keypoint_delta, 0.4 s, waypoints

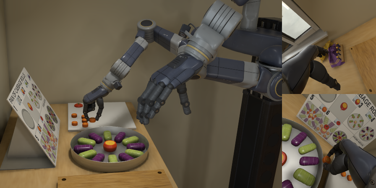R -173 579 1354, -1 100 0, -97 0 -25, 10, tips 15 30 124, 15 65 125, 7 45 63, -10 42 56, -22 41 51. L 70 288 724, 0 100 0, 91 0 42, 96, tips 15 12 123, 21 -106 124, 4 -106 125, -13 -107 122, -28 -104 102. Base. Camera 675, 2 32 95, 100 -5 0

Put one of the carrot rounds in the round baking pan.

R549522430488499503515499494t501511497i502490497m500500500r500502500l500500500 L500500500500501499500500499 B500500500
